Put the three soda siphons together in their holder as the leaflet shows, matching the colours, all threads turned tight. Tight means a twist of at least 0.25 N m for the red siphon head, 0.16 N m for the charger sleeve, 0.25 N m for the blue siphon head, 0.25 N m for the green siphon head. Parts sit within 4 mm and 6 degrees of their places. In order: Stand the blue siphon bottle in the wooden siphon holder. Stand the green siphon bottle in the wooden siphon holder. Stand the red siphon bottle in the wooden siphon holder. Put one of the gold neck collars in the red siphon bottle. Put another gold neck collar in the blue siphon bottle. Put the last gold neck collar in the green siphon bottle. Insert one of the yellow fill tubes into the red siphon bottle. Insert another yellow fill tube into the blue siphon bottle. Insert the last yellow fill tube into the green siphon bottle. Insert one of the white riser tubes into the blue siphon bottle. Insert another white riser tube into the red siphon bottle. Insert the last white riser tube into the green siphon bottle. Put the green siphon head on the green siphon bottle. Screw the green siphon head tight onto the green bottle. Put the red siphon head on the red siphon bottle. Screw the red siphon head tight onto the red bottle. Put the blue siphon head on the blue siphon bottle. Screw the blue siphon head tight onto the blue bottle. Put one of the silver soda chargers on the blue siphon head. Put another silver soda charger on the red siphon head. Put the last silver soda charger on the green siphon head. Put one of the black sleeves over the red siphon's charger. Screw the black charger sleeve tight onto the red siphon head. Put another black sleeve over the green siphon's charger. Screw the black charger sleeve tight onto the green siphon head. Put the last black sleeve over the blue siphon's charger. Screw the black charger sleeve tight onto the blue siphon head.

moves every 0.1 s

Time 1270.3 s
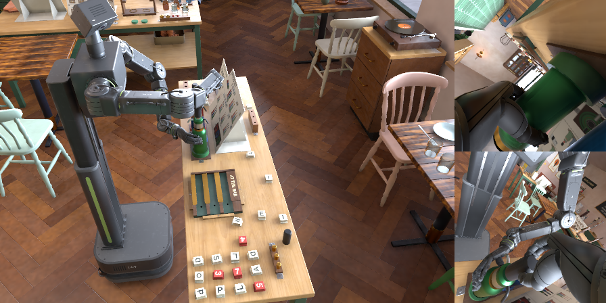C541 R464750619500600502418499557025t513519604i520557605m506557605r492536547l482535543e457692540 L465797619599500512488499599067t513499605i518417606m503421605r489421602l476421590e403744689

R499503499
R499501499
hold
Rt500516496
hold
R499499499500502500500t500519495i499489497m500492497
R499499499500513500500t500520494i499488497m500491496
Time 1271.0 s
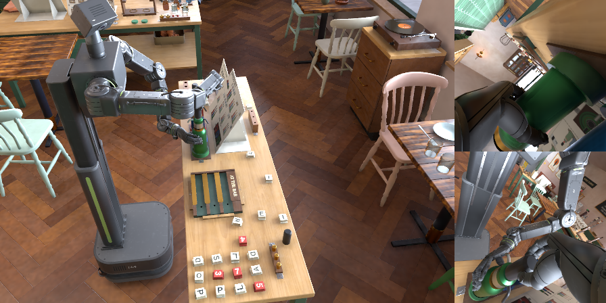C541 R464751619500600502419499558025t514520604i519558605m505557605r492536547l482535543e457693540 L465797619599500512488499599067t513499605i518417606m503421605r489421602l476421590e403744689

R499499499500526500500t500521494
R499499499501541500500e498487470
R499499499501550500500
R499499499501551500500
R498499500502546501500t502516496i499492498m500493498e496465485
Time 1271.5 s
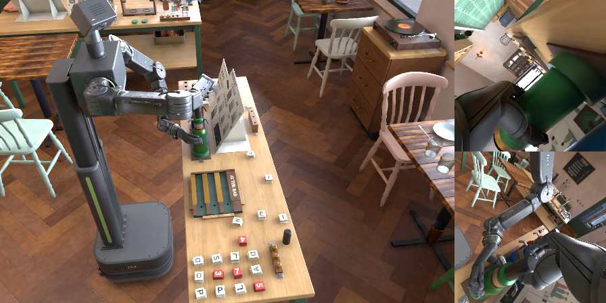C541 R464751619502600500463500593025t512520604i520557605m505557605r492536547l482535543e456687530 L465797619599500512488499599067t513499605i518417606m503421605r489421602l476421590e403743688

R498499500502532501500t501505499i500497499m500498499 Li499507502r501505500l500502501
Rt500499500i500501500m500501500
Rt500499500i500502500m500501500
Rt500499500i499502500m500502500
R499499500500501500500t501498500i500502500m500502500
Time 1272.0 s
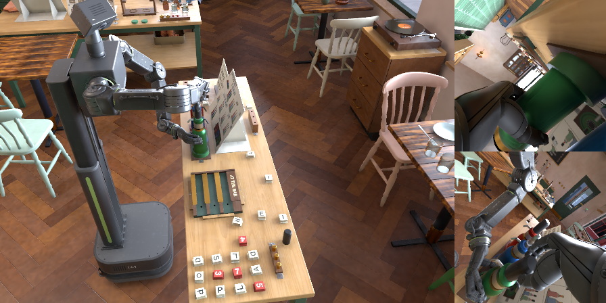C541 R464751619501600502484499599030t512517604i520560605m505559605r492536547l482535543e455680528 L465797619599500512488499599068t513500605i517416606m503422605r490421602l476421590e403743688

Rt501495500i500505500m500506500r500499501l500499501
Rt501492500i500508500m500509500r500500503l500500502
Rt500494500i500507500r500498505l500499503
Rt500497500r500499503l501498503
Rr500498503l501498504
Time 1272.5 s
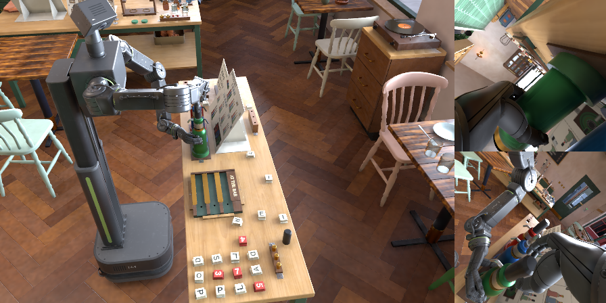C541 R464751619501600502484499599046t512510604i520568605m505568605r492534552l482533546e455679529 L465797619599500512488499599068t513500605i517416606m503422605r490421602l476421590e403743688

Rr500499503
R499500499499498499500l500500503
R499500500493485498500r500500502
R499500501487468495500
R497501502481451491500e505510541
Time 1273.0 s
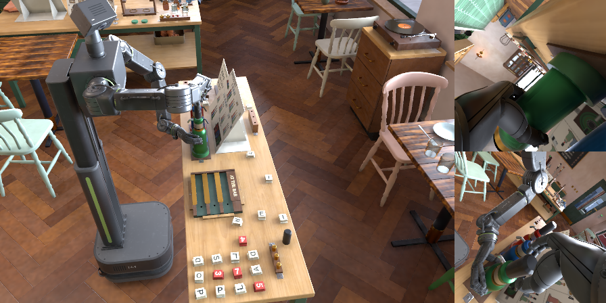C541 R465751619505600494465508593046t513510604i520568605m505569605r492533555l482533550e456681531 L465797619599500512488499599068t513500605i517416606m503422605r490421602l476421590e403743688

R496500502478438486500
R494500501478431481500e500493558
R493500500480428477500e497488552
R494500498487427479500e496488537
R496500497493426484500e496490523
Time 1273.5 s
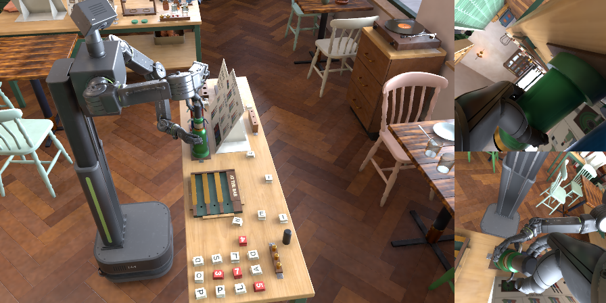C541 R464751619541591491413542525046t513510604i520568605m505569605r492533555l482533550e456680550 L465797619599500512488499599068t513499605i517416606m503422605r490421602l476421590e403743688

R498499496497426491500e496487514
R500499495499426495500e496484509
R501499495500426498500e497486506
R501500495500426499500t500503500i500497500m500497500e498490501
R501500496500432500500t500505500i500495500m500495500e498491500
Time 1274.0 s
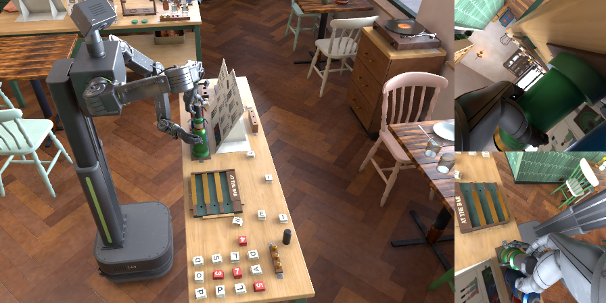C541 R464751619534588533435547441043t513511604i520567605m505567605r492533555l482533550e455674553 L465797619599500512488499599068t513500605i517416606m503422605r490421602l476421590e403743688

R501500497500441500500t500505500i500495500m500495500e497488502
R501499498500460499500t500505500i500495500m500499500
Rt500504500i500501500m500501500
Rt500504500
R499499499500497500500t500504500
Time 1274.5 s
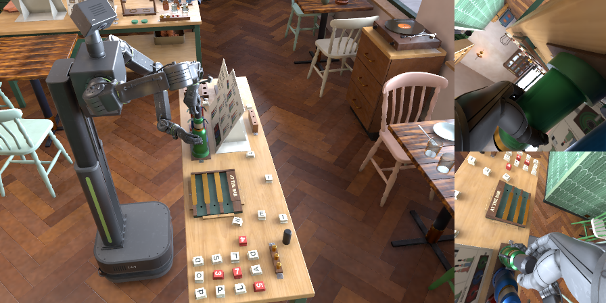C541 R464751619518588544467548419036t513517605i520565605m505566605r492533555l482533550e454671553 L465797619599500512488499599068t513500605i517416606m503422605r490421602l476421590e403744688

Rt500501500
Rt500507499i499496500m500495499l500500499
Rt501515496i499491499m500491498r500500498l500500498
Rt501522494i499488498m500489497l501500498
R499500500500503500500t501521494i499490498r500500497l501500498
R498500500500517500500t501521494i499489498m500487497l501500498
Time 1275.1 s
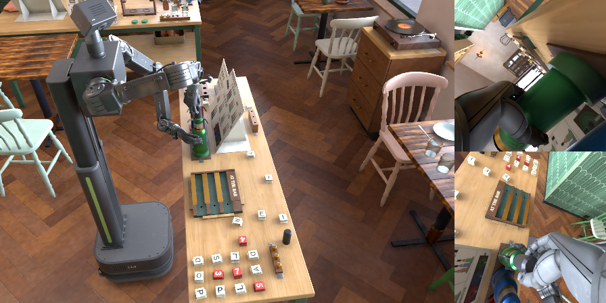C541 R464751618518588543465547419031t513520604i520562605m505564605r492533552l483533548e454671553 L465797619599500512488499599068t513500605i517416606m503422605r490421602l476421590e403744688

R497500501500534500500i499490498r500500498
R496500502500553500500r500500498l500500498e499499505
R496500503501566500500e498496506
R497500503501574499500t502522493r500500498l500500498e498495506
R497500504501577499500 Lt500474499i500507502m501506500r500505501l501501500
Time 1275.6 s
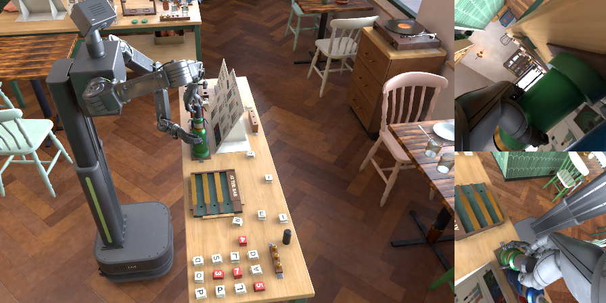C541 R464751619543588518418547466031t513520604i520562605m506564605r492533550l482533545e454670556 L465797619599500512488499599068t513500604i517416606m503422605r490422602l476421590e403743688

R498500504500579500500
R499500504500579500500m499487496r500501499l500501499e502506497
R501500504500579500500e502505495 Lt500474498i500505501r500503500l501500500
R502500503501579499500e503506493
R502500503500579499500t503521493r499501499l500501499
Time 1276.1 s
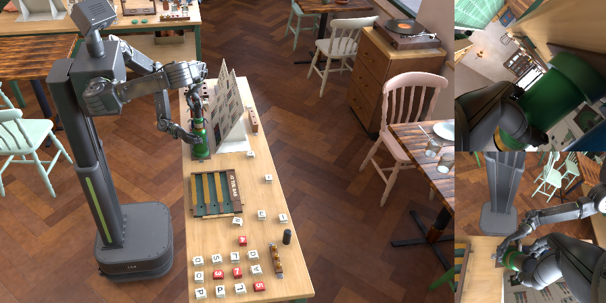C541 R464751619536588470431547555031t513520604i520562605m505564605r492534548l482534544e454671555 L465797619599500512488500599067t513499604i517417606m504421606r489421602l476421590e403743688

R503500502500580499500e501500492
R504500501500580500500e502503491
R504499500500580500500e502502490
R504499499500579500500t502521494r500501499e501500491
R504500498500579500500e501500493
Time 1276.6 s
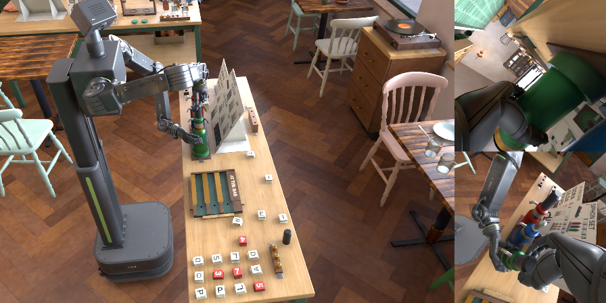C541 R465751619490588454516547587031t514520604i520562605m505564605r491535547l482535543e455672551 L465797619599500512488499599067t513499604i517417606m504421606r489421602l476420590e403743688

R503500498499580500500e500498495
R503500497499580500500e500499495
R502500496499580500500e500499497
R502499495499580500500
R501499495500580500500
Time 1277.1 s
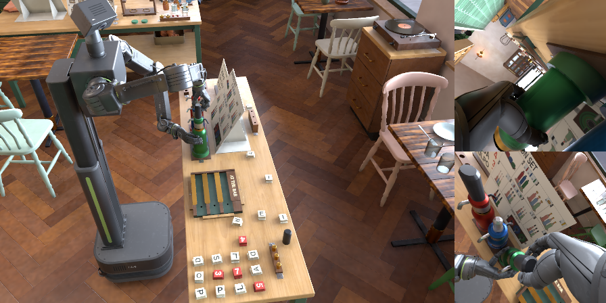C541 R465752619455588487584547526031t513519604i520562605m505564605r491536547l482535543e455671549 L465797619599500512488499599067t513499604i517417606m504421606r489421602l476420590e403743688

R500500495500580500500e497491507
R498500495500580501500e496490509
R497500495499579501500e496491511
R497500495500579501500e496492513
R496499496500578501500
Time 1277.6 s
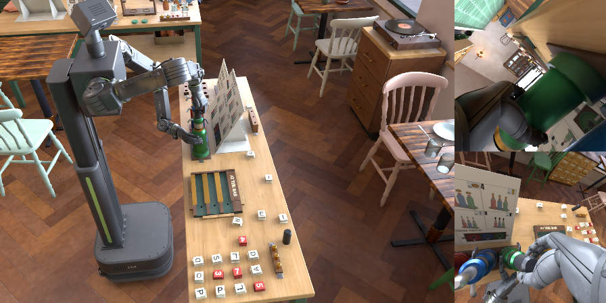C541 R465752619467588534563547438031t513519604i520562605m505564605r491536547l482535543e453667552 L465797619599500512488499599067t513499604i517417606m504421606r489421602l476420590e403743688

R496499497500573501500
R495500498500563502500t502516496i499493499m500491498e495492513
R496500499500543501500t500506499i500498500m500497499
R497499499501524501500t500499500i500501500m500501500
Rt500499500i500501500m500501500
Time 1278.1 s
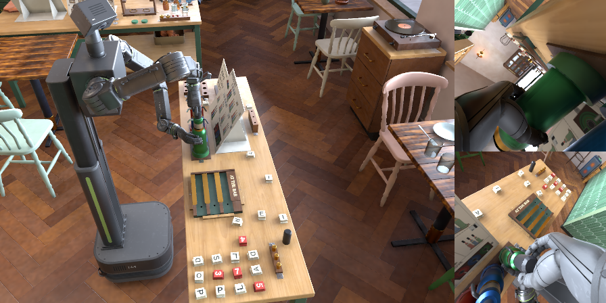C541 R464752619495588547510547412034t512518604i520564605m505565605r491536547l482535543e451664557 L465797619599500512488499599067t513498604i517417606m504421606r489420602l476420590e403743688

Rt501498500i500501500m500502500
R499500499t501498500i500502500m500502500
Rt501496500i500504500m500504500 Li501505501m500508499r500505501l500502501
Ri499504500m500502500
Ri499502500m499500500
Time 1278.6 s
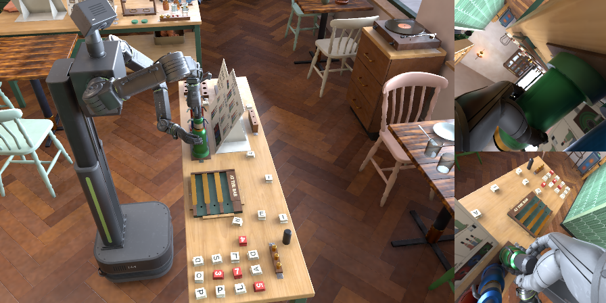C541 R464752619495588547509548412042t513514604i520568605m505569605r491536547l482535543e451663556 L465797619599500512488499599067t513498604i518417606m504421605r489420602l476420590e403743688

Rt500497500i500499500m500498500r500498502l501498502
R499499499500498500500i500499500r500499505l500498504
R500499499500484500500r500499504
R501499499500466500500
R502499500500447500500r500500502l501500501e503505493
R503500501500434499500l501500501
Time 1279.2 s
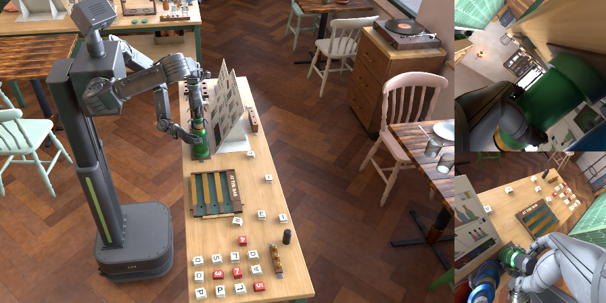C541 R465752619482588544533548419043t513512604i520567605m505567605r492534552l482533547e452664555 L465797619599500512488499599067t513498604i518417606m504421605r489420602l476420590e403743688

R503500502500426499500r500500502l500500501e507516485
R502499502500423499500r500500502l500500501
R501499503501421499500l500500501
R500499503501421499500r500500502l500500501
R499500503501421499500l500500501e504513492
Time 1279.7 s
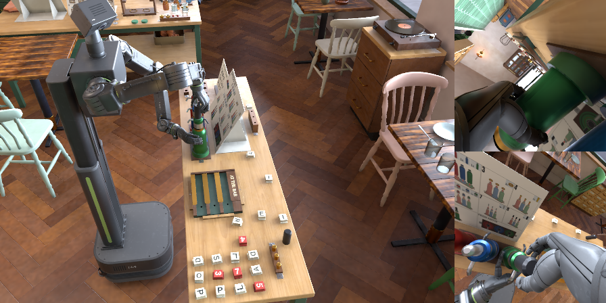C541 R465752619453588507587548487043t513512604i520567605m505567605r492534555l482533549e454670550 L465797619599500512488499599067t513498604i518417606m504421605r489420603l476420590e403743689

R499500503501421499500l501500502
R498500503500421499500
R497499502500420499500e504518499
R496499501500420499500
R495499501501420499500e503518501 Li499504501r501504500l501503501
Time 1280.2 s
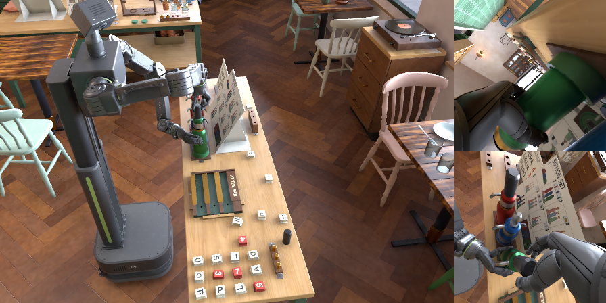C541 R464752619472588462552547571043t513512604i520567605m505567605r492534556l482533550e456676548 L465797619599500512488499599066t513498604i518417606m504421605r489420603l476420590e403743688

R495500500501421500500e502517502
R495500499501421500500e502517504
R495500498500421500500e501513506 Lt501476499m500508500r500505501l501501500
R495499498501420500500e500508505
R495500497501420500500e500508506
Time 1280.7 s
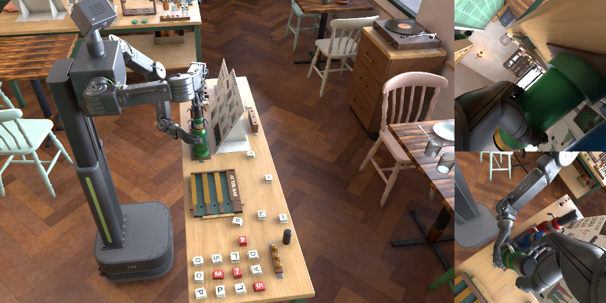C541 R464752619520588458462547580043t513512604i520567605m505567605r492534556l482533550e456682549 L465797619599500512488499599067t513498604i517416606m503421605r489420603l476420590e403743688

R496499496501420500500e500506506
R496499495500421500500e499496509 Lr501504500l500502501
R497499495500421499500e498489509
R498500495500421499500e496480510
R499500495500420500500e495477509
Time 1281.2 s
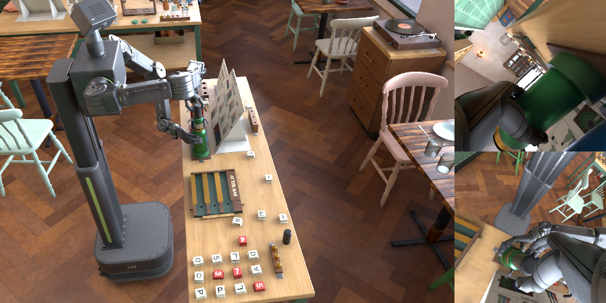C541 R464752619547588499412547504043t513512604i520567605m505567605r492534556l482533550e456680552 L465797619599500512488499599067t513498605i517416606m503420605r490420602l476420590e403743688

R500499495500420500500e496480508
R502499495500422500500t500503500i500497500m500497500e496481505
R502499495500428500500t500505500i500495500m500495500e498489501
R502500496500438500500i500499500m500495500e499494499
R501499497500457499500t500504500i500501500m500495500
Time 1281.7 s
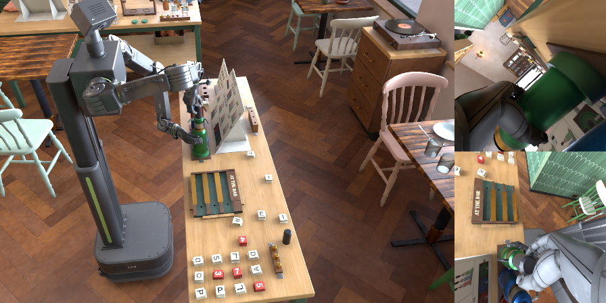C541 R464752619526588540451547427036t513515604i520565605m505563605r492534556l482533550e455673553 L465797619599500512488499599067t513498605i517416606m503420605r490420602l476420590e403743688

Rt499504500m501500500
hold
Rt500503500i500498500m500497500
R500500499500499500500t501511498i500493499m500492498r500500498l500500498
Rt501519495i499489499m499488497
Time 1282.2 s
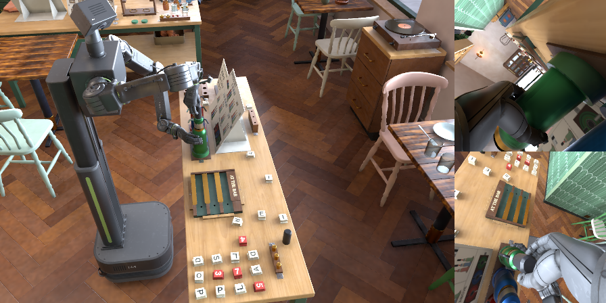C541 R464752619518588544467547418033t513518605i520565605m505563606r492534555l482533550e455673553 L465797619599500512488499599067t513498605i517416606m503420605r490420602l476420590e403743688

Rt502521494i499490498m500487496r500500497
Rt502522493i499489498m500486495l501500498
R499500500500503500500m500485496r500500498
R498500500500517500500t502521494r500500498l501500498
R497500501501534499500r500500498l500500498
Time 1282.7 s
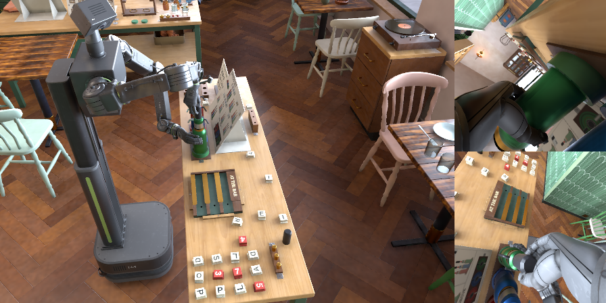C541 R464752618519589542463546419031t512520604i520563605m505563606r492534552l483533547e455673553 L465797619599500512488499599067t513498605i517416606m503420605r490420602l476420590e403743688

R497500502501553499500e499499504
R497500503501566499500i499490498r500500498l500500498
R497500503501574500500e498495506
R498500503501578500500
R499500504501579500500r500501498l500501499
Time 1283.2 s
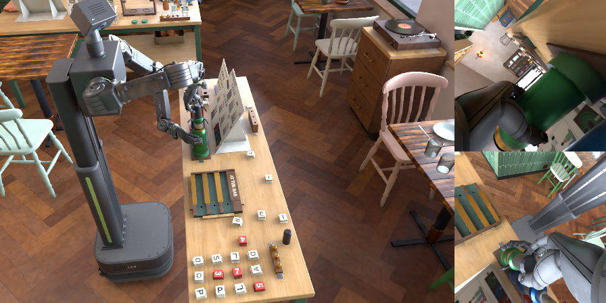C541 R464752619544589513415546474031t512520604i520563605m505563606r492534549l482533544e454672556 L465797619599500512488499599067t513498605i517416606m503420605r490420602l476420590e403743688

R500499504501580499500
R500499504500580499500e501502497
R501499503500579499500t503514496i499494499m500489496r500501499l500501499e501502495
R502500503501579500500e502503492
R502500502501579500500m500489497e501500492
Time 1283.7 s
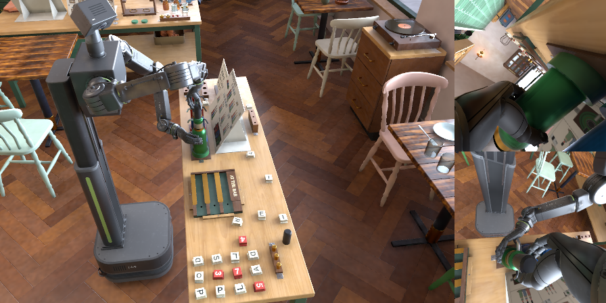C541 R464752619533588467437547562031t513519604i520563605m505562605r492535547l482535543e454672555 L465797619599500512488499599067t513498605i517416606m503420605r490420602l476420590e403743689

R503499501500580500500t502517496i499493499r499501499l500501500e501500492
R503499500500580500500t502519495i498492499m500489497e502503491 Li501505501r499505501l501503501
R503499500500580500500t502521494i498491498m500488496
R503499499500580500500t503522494m500487496e501500492
R503500497500579500500e501500494 Lr500503500l500502501
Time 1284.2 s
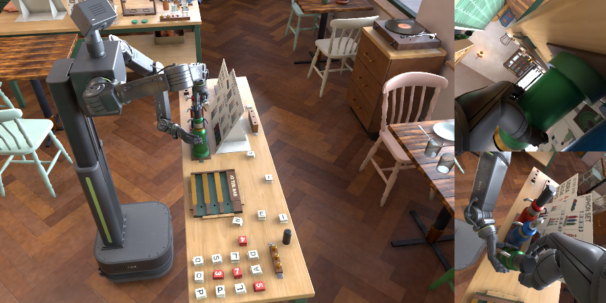C541 R465752619485588456526547584031t512519604i520562605m505562605r491536547l482535543e455672551 L465797619599500512488499599067t513498605i518418606m503421605r489421603l476421590e403743689

R503500496500579500500e501501494
R502500496499579500500e500499497
R501500495499580500500e501503497
R500500495499580501500e500501500
R499500495500580501500e499498503 Li500503501r501504500l501503501
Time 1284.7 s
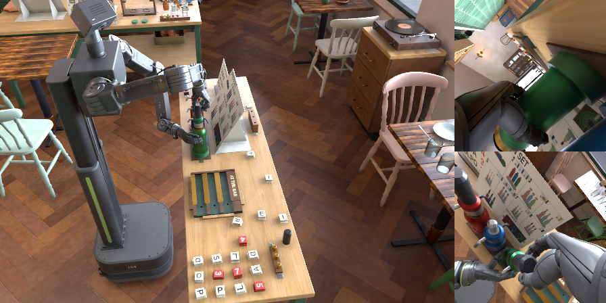C541 R465752619454588492587547517031t512519604i520562605m505562605r491536547l482535543e455672549 L465797619599500512488500599067t513499605i518418606m503421605r489421603l476421590e403743689

R498500494500580501500e498495507
R497500495499579501500e498495509
R496500495499579501500e497493511 Lt500475498l501501500
R495500496499578502500e496491514
R495500497500573501500e496492513
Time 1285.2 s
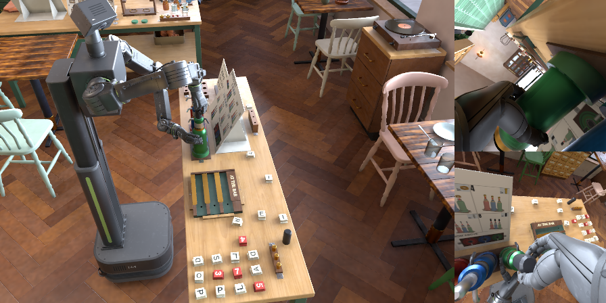C541 R465752619471588537556547432031t512519604i520562605m505562605r491536547l482535543e454668552 L465797619599500512488499599067t513499605i518416606m503421605r489421602l476421590e403743689

R495500498500563501500t503517496i499493499m500490497e492484517
R496500498500543501500t501506499i500498500m500496499e492484516
R498500499500524501500t500499500i500501500m500501500
Rt500499500i500501500
R499500499t501498500i500502500m500502500
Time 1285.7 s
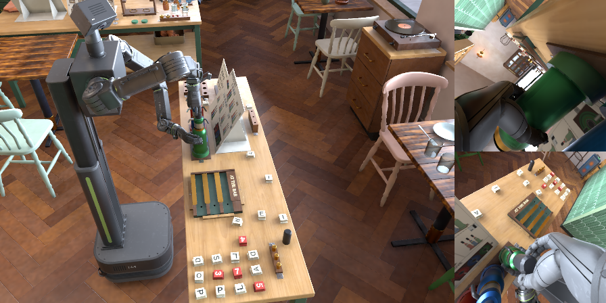C541 R464752619495588546509547412034t511517604i520564605m505564605r491536547l482535543e451663557 L465797619599500512488499599067t513498604i518416606m503421605r489420602l476421590e403743688

Rt501498500i500502500m500503500
Rt501496500i500504500m500505500
hold
Rt500498500i499500500
Rt500498500i500499500m500499500r500499503l501498502
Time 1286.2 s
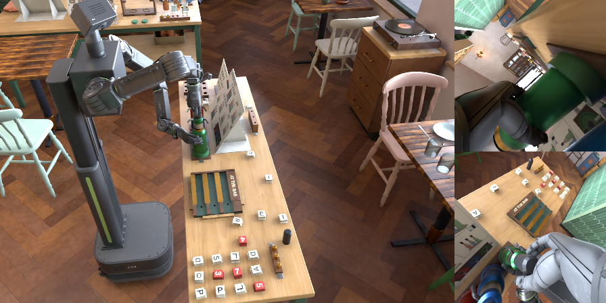C541 R464752619495588547508547412042t512513604i520567605m505569605r491536547l482535543e451663557 L465797619599500512488499599067t513498604i518416606m503421605r489420602l476421590e403743688

R499499499501497500500i500499500l500499502
R500499499501483500500r500499506l500499504
R501499499500466500500r500499503l500499502
R502500500500447500500r500500502l500500501
R503500501500434499500r500500502l500500501e507515485
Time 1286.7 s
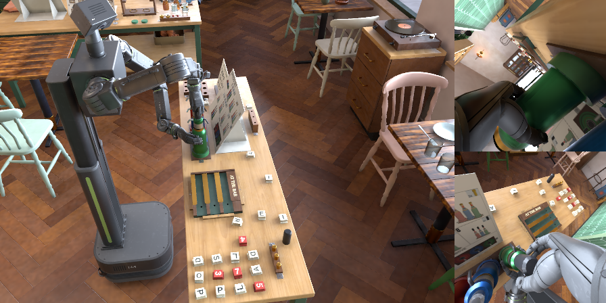C541 R465752619478588542541547422043t512512604i520567605m505568605r491534552l481534546e452664555 L465797619599500512488499599067t513498604i518416606m503421605r489420602l476421590e403743688

R502500502501426499500
R502499502501423499500
R501499503500422499500r500500501l501500501
R500499503500421499500r500500501l501500501e504512491
R499500503500421499500
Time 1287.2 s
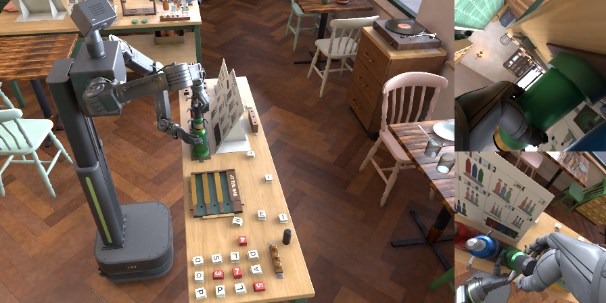C541 R465752619453588502588547497043t512512604i520567605m505567605r491534554l482534548e454670550 L465797619599500512488499599067t513498604i518416606m503421605r489420602l476421590e403743689

R498499503501421499500r500500501l500500501e504514495
R498500503501421499500 Lt501476499i499505501l499503501
R497499502501421499500e504517498
R496500502501420499500
R495499501501420500500e503518502
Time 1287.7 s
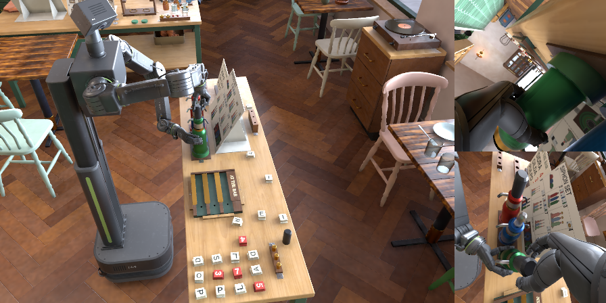C541 R464752619476588459544547576043t512512604i520567605m505567605r491534555l482534549e456676548 L465797619599500512488499599067t513498605i517417606m503421605r489420602l475421590e403743688

R495500500500421500500e502517503
R495500499500421499500e501515503
R495500499501421499500e501514505
R495499498501420500500e500509505
R495499497500420500500e500507506 Ll501502501
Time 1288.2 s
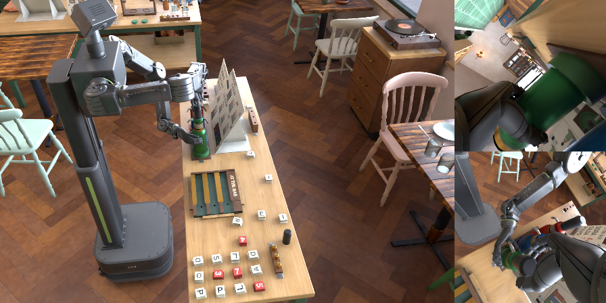C541 R464752619525588460454547575043t512512604i520567605m505567605r491534555l482534549e456682550 L465797619599500512488499599067t513498605i517417606m503421605r489420602l475421590e403744689

R495499496500420500500e500506506
R496499495500420500500e499497506
R498500495500421500500e498490509
R499500494500421500500e497483509
R499500495500421500500e496480509
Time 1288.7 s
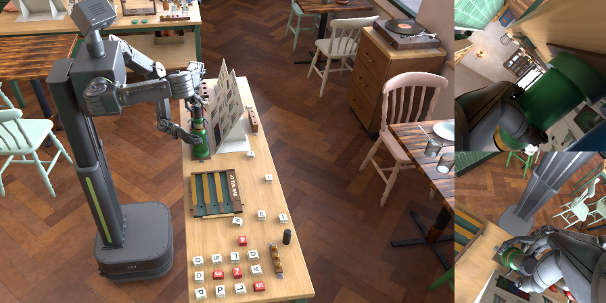C541 R464752619547588504412547494043t512512604i520567605m505567605r491534555l482534549e456680552 L465797619599500512488499599067t513498605i517417606m503421605r490420602l476421590e403743688

R500499495500420500500e496481506
R501499495500422499500t500503500i500497500m500497500l501499501e496481505
R502499496500428499500t500505500i500495500m500495500e497486502
R502499496500438500500t500505500i500500501m500495500e498490500
R501499498500457500500t500504500i500501500m500495500e499496500
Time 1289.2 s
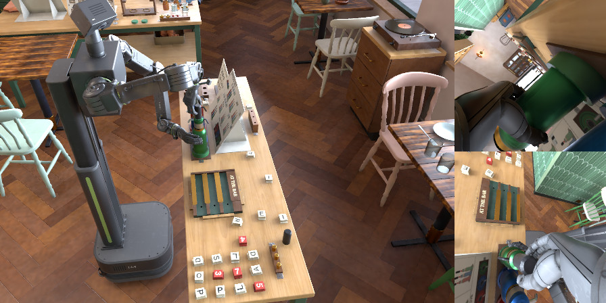C541 R464752619523588541456547424036t513516604i520566606m505563605r491534555l482533550e455673553 L465797619599500512488499599067t513498605i517417606m503421605r490420602l476421590e403743688

R500500498500476500500t500504500m501500500
Rt500504500
Rt500507499i500495500m500496499
Rt501514497i499490499m500491498r500500498l500500498
Rt502521494i499487498m500487496
Rt502517495i499491498m500489497r500500498l501500498
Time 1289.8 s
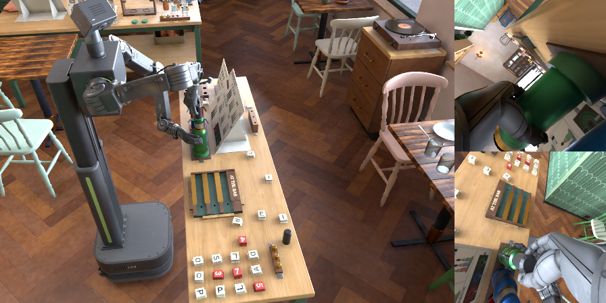C541 R464752619517588544467547418031t512519604i520564605m505562605r491534554l482533548e455673553 L465797619599500512488499599067t513498605i517417606m503421605r490420602l476421590e403744689

Rt502519494i499490498m500489496r500500498l501501498
R500499500500503499500t502519494m500488496r500500498
R499499500500517499500r500500498l500500498
R498499500501534500500r500500498l500500498 Ll502503501
R497499501501553500500e500501504
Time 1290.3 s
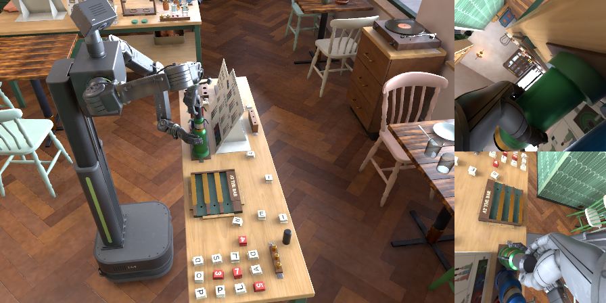C541 R464752619526589539450546427031t512520604i520564605m505563605r492534551l482533545e454673554 L465797619599500512488499599067t512498605i517417606m503420605r490420602l476420590e403743689

R496499502501566500500r500500498l500500498
R497499503501574499500e498495506
R497499504501578500500t504518495r500501498l500501499
R498499504501580500500
R499499503500580500500
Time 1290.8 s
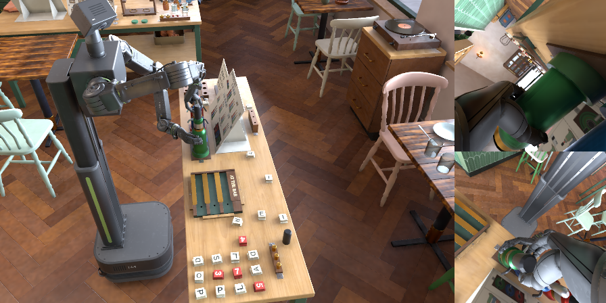C541 R464752619546589499411546502030t512520604i520564605m505562605r492535548l482534544e454672556 L465797619599500512488499599067t512498605i517417606m503420605r490420602l476420590e403743688

R500499503500580500500e501502496
R501499503500580500500i498489498r500501499l500501499
R502499503501580500500e502503492
R502499502501580499500e502502491
R503499501500580499500e502502491
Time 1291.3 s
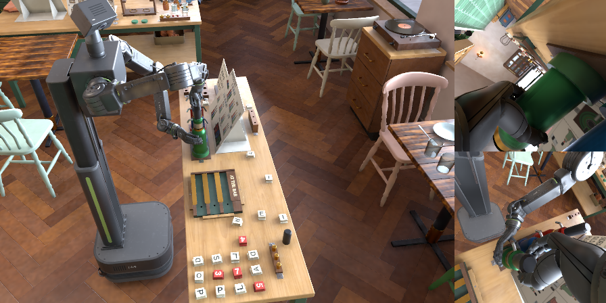C541 R465752619521588458460547579030t513520604i520564605m505562605r492536548l482535543e454672554 L465797619599500512488499599067t513498605i517417606m503421605r489420602l476420590e402744689

R503499500500580500500e502502491
R503499500500580500500e501500492
R503499499500580500500e501499493
R503499498500580500500e501500493
R503499497500580500500
